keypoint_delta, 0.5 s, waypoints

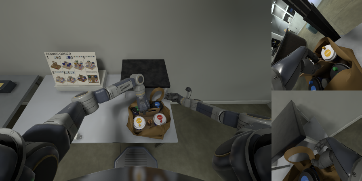R 254 747 435, -88 43 21, 43 50 75, 32, tips 15 23 124, 24 70 125, 6 71 125, -10 40 66, -21 39 59. L 50 683 291, 21 98 3, -14 0 99, 0, tips 16 -40 124, 24 -52 125, 7 -53 126, -10 -43 56, -22 -42 51. Base. Head 0 56. Camera 881, 0 83 56, 100 0 0

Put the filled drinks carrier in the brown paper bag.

R468516508500499500500500499t501500500i500500500m500500499r500500500l500500500 L500499500500499501500499501t507464479i495519490m497520487r500501500l501501501 B500500500
